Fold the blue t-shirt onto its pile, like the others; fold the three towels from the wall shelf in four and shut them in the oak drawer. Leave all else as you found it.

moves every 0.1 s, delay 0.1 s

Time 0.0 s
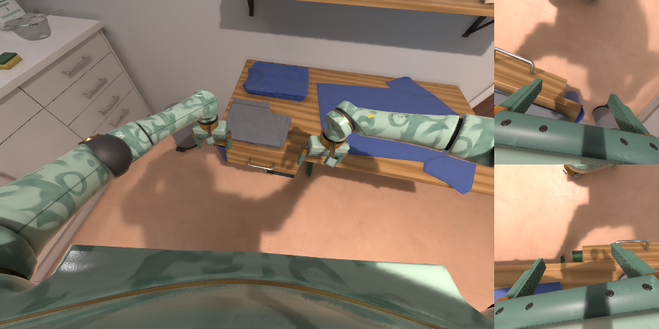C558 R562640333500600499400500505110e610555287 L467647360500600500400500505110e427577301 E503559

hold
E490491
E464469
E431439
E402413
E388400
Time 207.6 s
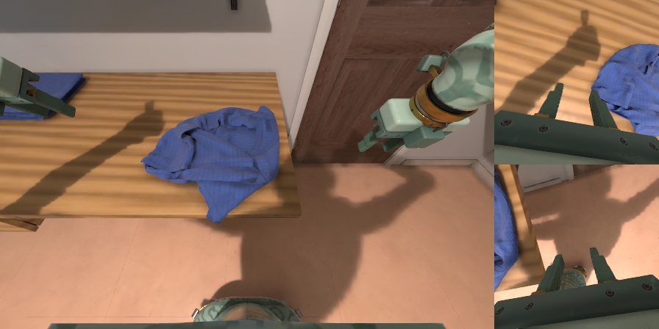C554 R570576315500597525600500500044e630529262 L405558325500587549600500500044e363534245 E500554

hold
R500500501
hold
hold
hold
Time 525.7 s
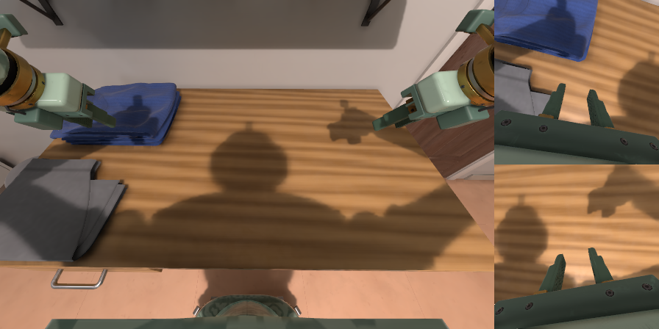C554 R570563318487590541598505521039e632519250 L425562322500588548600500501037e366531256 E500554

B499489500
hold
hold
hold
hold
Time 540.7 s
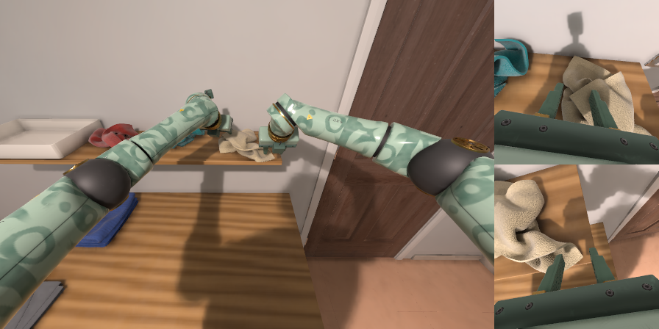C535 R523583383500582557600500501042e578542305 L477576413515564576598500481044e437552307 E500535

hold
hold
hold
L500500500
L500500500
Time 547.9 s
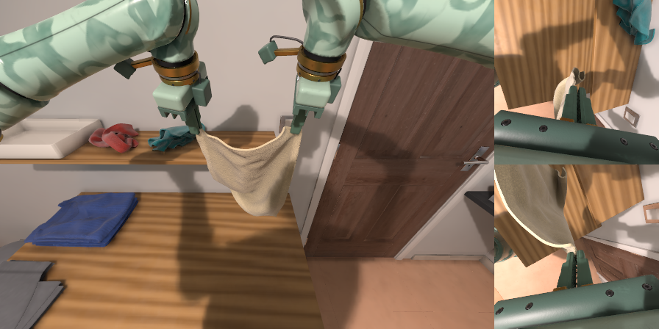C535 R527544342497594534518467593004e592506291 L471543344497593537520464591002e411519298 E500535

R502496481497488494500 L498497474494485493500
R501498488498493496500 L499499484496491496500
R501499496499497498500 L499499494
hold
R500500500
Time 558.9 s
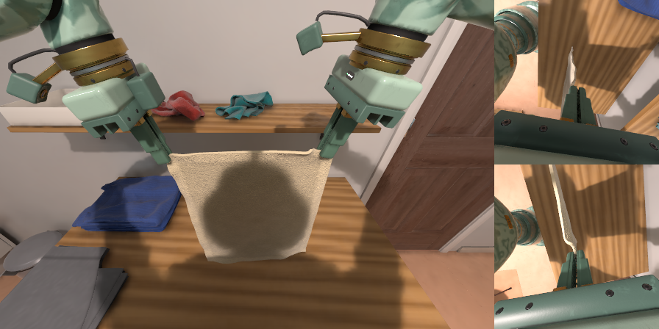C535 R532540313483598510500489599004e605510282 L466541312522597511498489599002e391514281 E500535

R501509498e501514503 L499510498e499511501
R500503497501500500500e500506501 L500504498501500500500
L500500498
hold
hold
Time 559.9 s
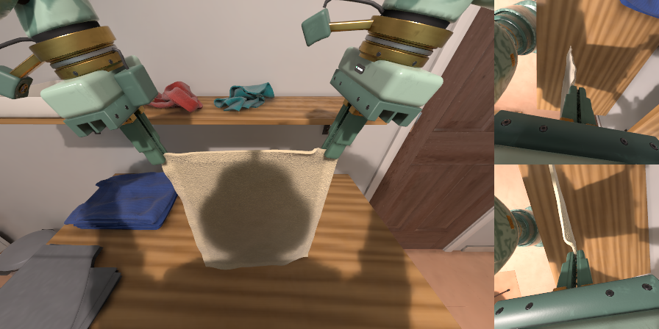C535 R532538309483598511500489599004e606509280 L466539309522597512498488599002e391512279 E500535

E500552
E500570
E500568
E500545
hold
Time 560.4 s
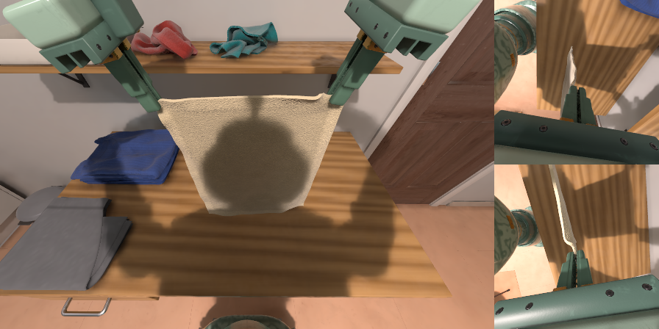C550 R532533312483598511500489599004e606504283 L466534311522597512498488599002e391507282 E500550

hold
hold
hold
hold
hold
hold
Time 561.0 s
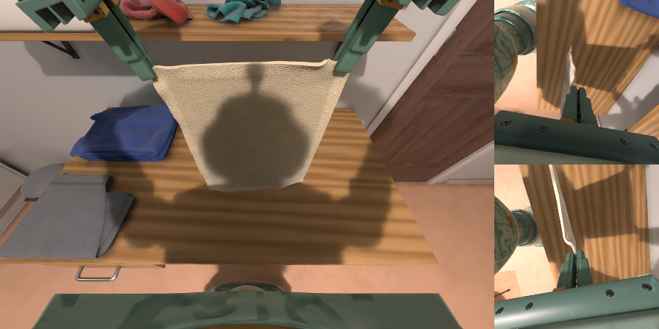C554 R532532313483598511500489599004e606503284 L466532312522597512498488599002e391505283 E500554

hold
hold
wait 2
R501510498499500500500 L500509497499500500500
R501521496498499500500 L500518495
R502526495 L501522495
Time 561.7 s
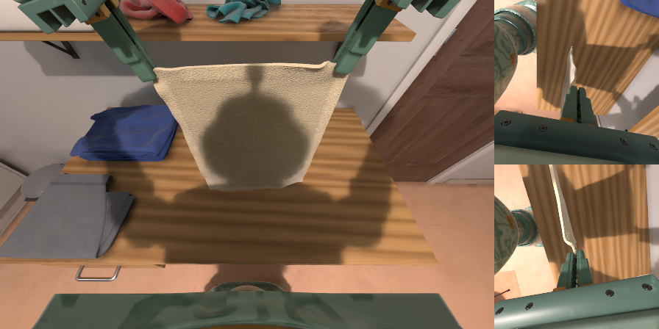C554 R532533313483598511500489599004e606504284 L467534312522597512498488599002e391506283 E500554

R502525495499500500500 L501521495499500500500
R502525495498500500500 L500521494498500500500
R501525495 L500522494
R501526495498500500500 L500522494
R502525497 L500522496499500500500
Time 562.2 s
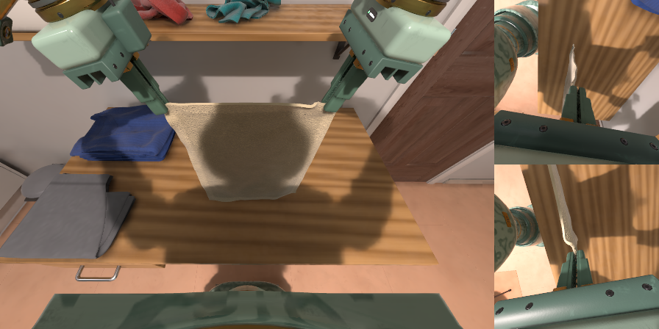C554 R533547310482598508499492600004e610512286 L467546309522597510498490599002e388513284 E500554

R501523505498500500500 L500521505498500500500
R501522515 L500521515498500500500
R500522521498499500500 L499521521498500501500
R500521521 L499521521498500501500
R500520520499500500500 L499521520498500501500
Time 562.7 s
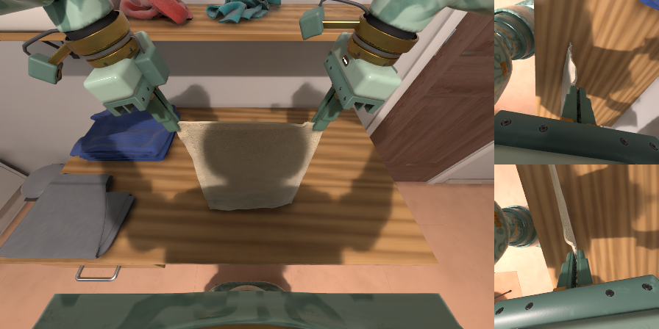C554 R533560315482598504499495600004e610519288 L467558314522597507498493600002e388520287 E500554

R500520520498500500500 L499521520498500501500
R501521521498500499500 L499521521
R501521521499500499500 L500521521498500500500
R500521520499500500500 L500521520498500500500
R500521521498500500500 L499521520498500501500
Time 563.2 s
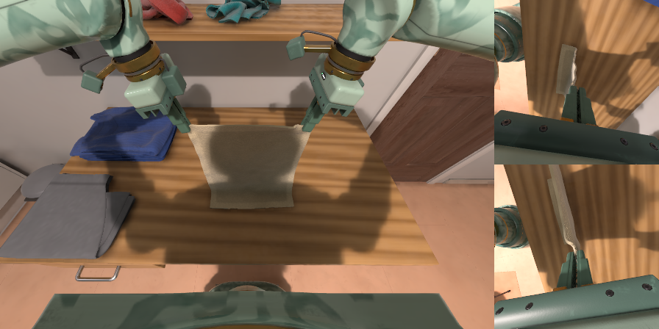C554 R533572326482598501499498600004e607524292 L467570325521598503498498600002e392528291 E500554

R500521521 L499521521
R500521521499500499500 L499521521499500501500
R500520521498500500500 L499521520498500501500
R501521520498500500500 L499521520
R501521521 L499521521499500501500
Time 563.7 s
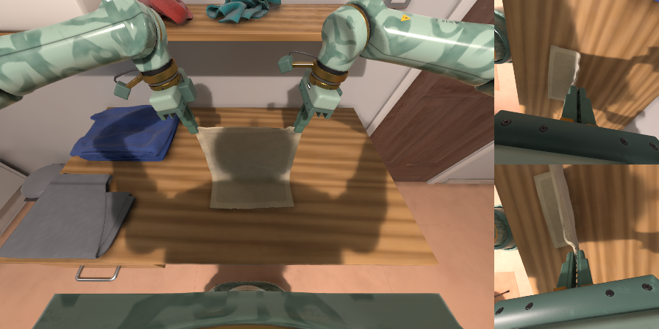C554 R533584337482598497499502600004e602530296 L467582336520598499498502600002e397535296 E500554

R500521521499500500500 L500521520498500501500
R500521521498500499500 L499521521498500501500
R500521521498499499500 L499521521
R500520521 L499521521498500500500
R501518519499500500500 L499519519
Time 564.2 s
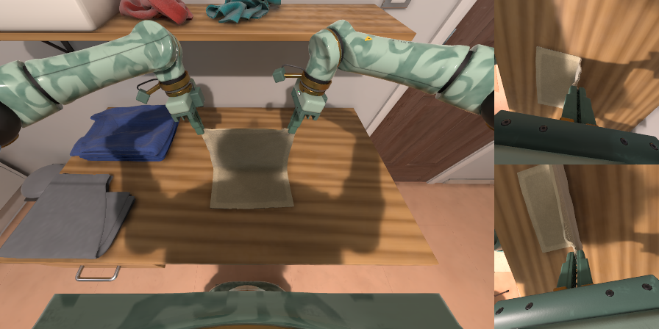C554 R533596348482598494498506600004e594536301 L467594347519598495499505600002e404542300 E500554

R501512511 L500511512499500501500
R501504504 L500503504500500501500
hold
L499499499
hold
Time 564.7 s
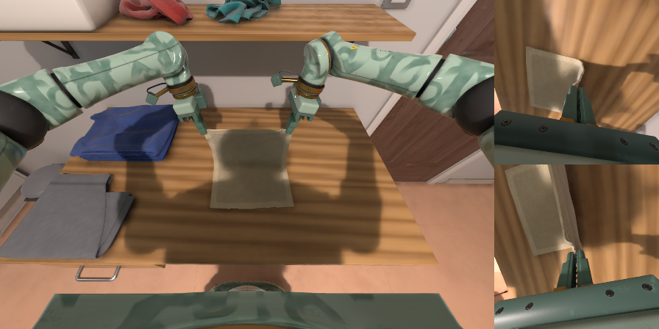C554 R533601353482598493498507600004e590539303 L467599353519598494499507600002e409545302 E500554

hold
hold
R500499499
hold
hold
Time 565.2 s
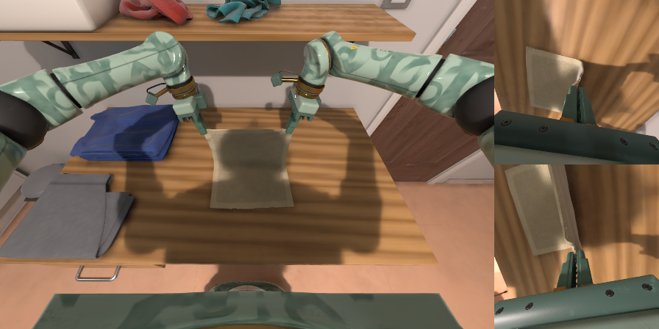C554 R533601353482598493498507600004e590539303 L467599353519598494499507600002e409545302 E500554

hold
hold
hold
R501500498 L500500498501500500500
R502504491504500501500 L500505490505500500500
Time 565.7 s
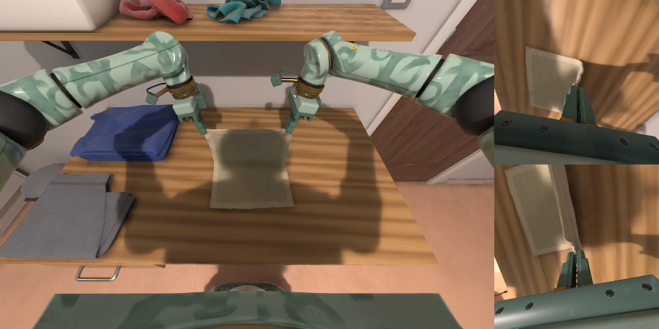C554 R533601353482598493498507600004e590539303 L466599353519598494499507600002e409545302 E500554

R502509482508501502500 L500510482508499500500
R502510478509501503500 L501511478510499499500
R503510478509501503500 L501512477511499499500
R503511478509501503500 L501512477511499499500
R503511477509501503500 L501512477510499499500
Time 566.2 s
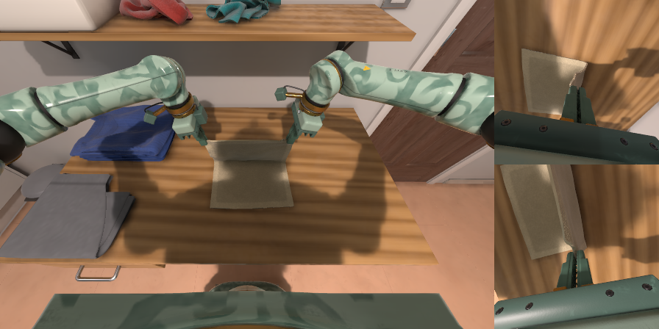C554 R534606345478597506499494600004e602543297 L467604344520598509497492600002e399549296 E500554

R503510477509501503500 L501511478510499499500
R502511478508501503500 L501512478511499499500
R502514480507501503500 L501515479509499499500
R502517482505501503500 L501518481507499500500
R502518483504500502500 L500520483507499501500
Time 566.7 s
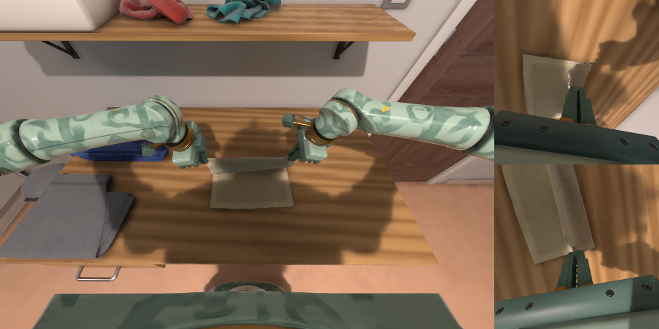C554 R535612334473594521502478598004e612548288 L468611333522594527495473596002e390555289 E500554

R502519483503500502500 L500519483507499501500
R501519483504500503500 L500519483507499500500
R502518483504501503500 L500519483507499500500
R502518483504501503500 L500519483507499501500
R502519483504500502500 L500519482506499501500
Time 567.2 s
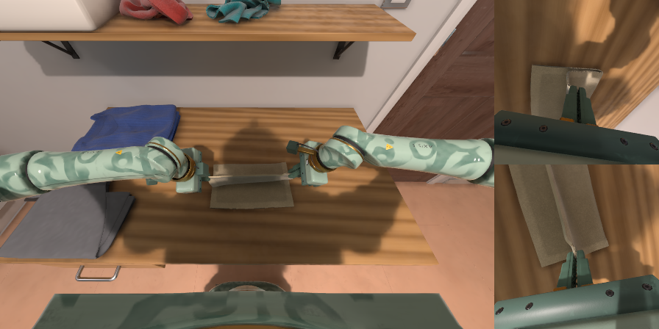C554 R535622325468591527503472596004e617555281 L469622324521590539494461592002e388563283 E500554

R502519483504500502500 L501520482506499501500
R502519483504500503500 L500520483507499501500
R501518483504500503500 L500519483507499501500
R501517484503501502500 L500517484506499500500
R501510489502501501500 L500511490504499500500
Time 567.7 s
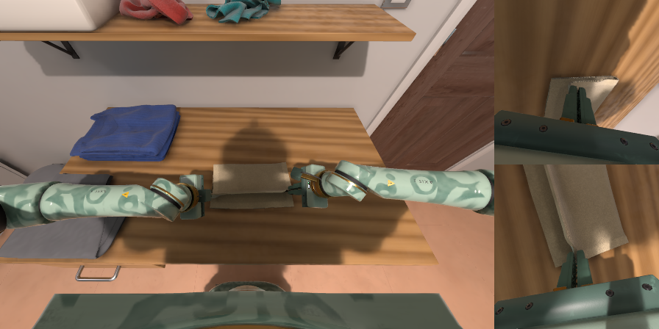C554 R535632316463587534505466594004e620562274 L469632315519585550493450587002e388573277 E500554

R501503496 L499504496
hold
R501500500
hold
R501501499 L499501499
R501505494499500500500 L500505494
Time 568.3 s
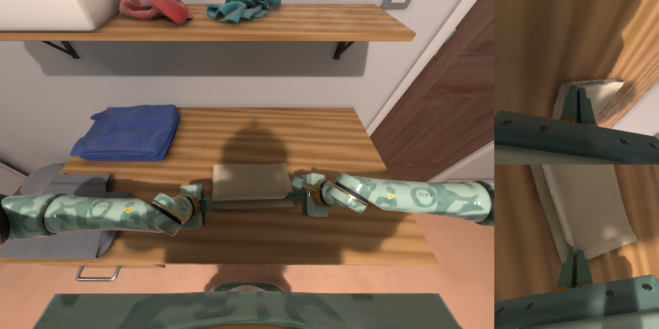C554 R536635313462586535506464593004e621564272 L469635312519583553493448585002e388576275 E500554

R501509490497499500510 L500509488500500500510
R501507491498499500507 L499507490500500500509
R500502495499500500515 L500502495500500500509
R500500496 L500500496e501499501
R500500496 L500499496
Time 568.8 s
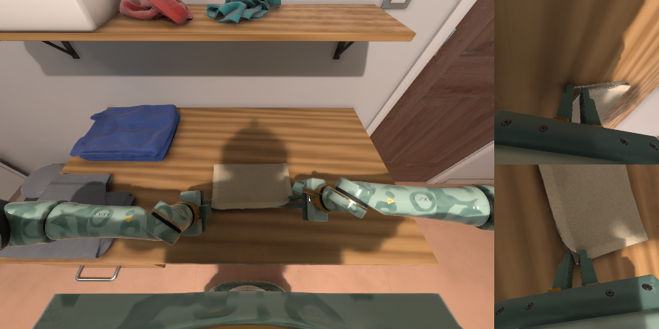C554 R536638310462587532505467594022e621565271 L469638309519583553493448585021e388578273 E500554

L500499497
R500499497 L500500497500500500503
R503497492497499500500 L497498491
R508494488493500499507 L494494485500501501504
R511487495491504498500 L493486489496505503500
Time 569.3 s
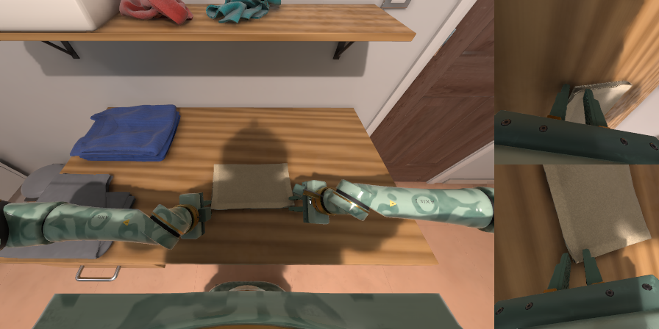C554 R536638307462587530505469595022e622565269 L468638306519583553493448585024e388578272 E500554

R511480504490509497506 L492480498492510505505
R512477509490512497500 L491478502491513505500
R512477510491512497505e500482509 L490477501491513506505
R512477509491512496500e500482509 L491476500490513506500
R511478508491511496500 L492478501491512505500
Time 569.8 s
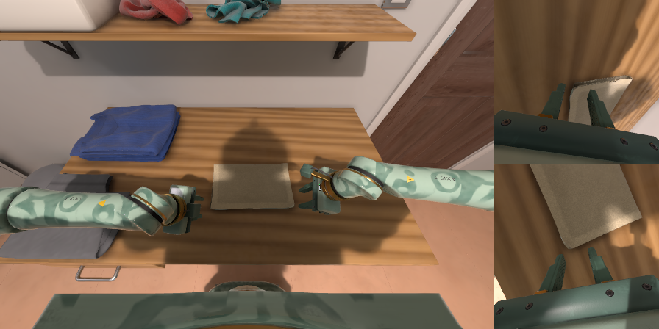C554 R543628309470593520519485597039e624557272 L464628304519590539512459590038e382566275 E500554

R506486505494507498500 L494486501494508503500
hold
R500499500 L500499500
hold
hold
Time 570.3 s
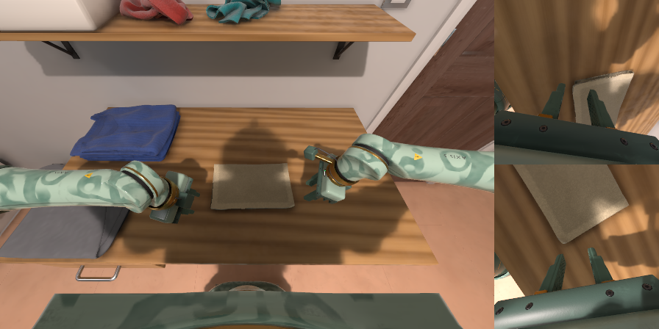C554 R546622311475596515529493595039e624553274 L462622304519594528525468591038e381559277 E500554

hold
R500500500 L500500500
L501500501
R500500500
L500500500
R500500500
hold
R499501502499504500500 L496498499
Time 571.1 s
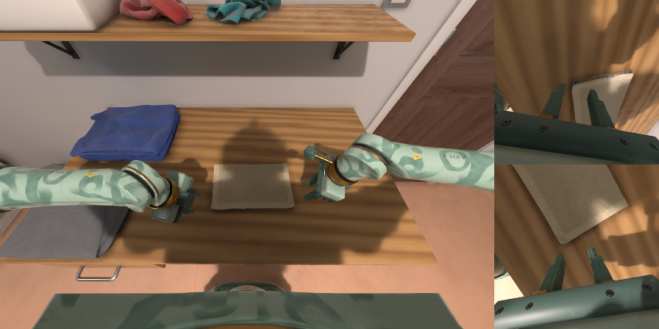C554 R546622311475596515529493595039e624553274 L462622304519594528525468591038e381559277 E500554

R498504505497510500500 L490494497500502501500
R496506506496515500500 L485492497499504501500
R496506507495516501500 L484492497499504501500
R496506507495516501500 L484492496499504501500
R496506507495516500500 L483491497499504501500
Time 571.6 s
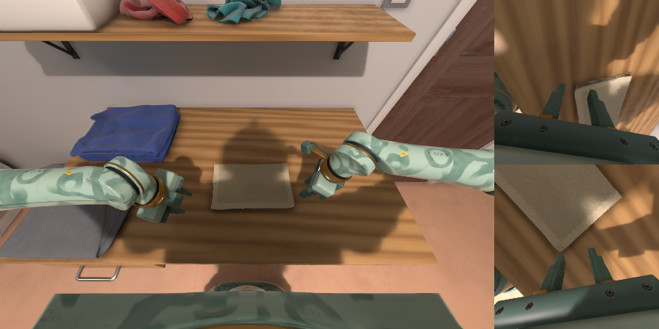C554 R544625315478597513550499587039e621555277 L455619303519595526530469590038e376556272 E500554

R496506507495516500500 L483492497499504501500
R495507507495516500500 L484492497499504501500
R496507507495516500500 L484492497499504501500
R496506507495516501500 L484492496499504501500
R496506507495516501500 L484492496499504501500
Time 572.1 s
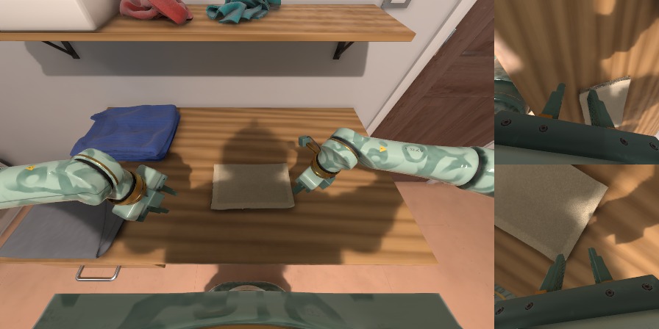C554 R542629319481598510574507567039e616559281 L446614301519596523538472588038e370550264 E500554

R496506507495516500500 L483492497499504501500
R495506507495516500500 L483492497499503500500
R495506507495516500500 L484492497499503500500
R495506507495516500500 L484492496499504501500
R496506507495516500500 L483492497499504501500
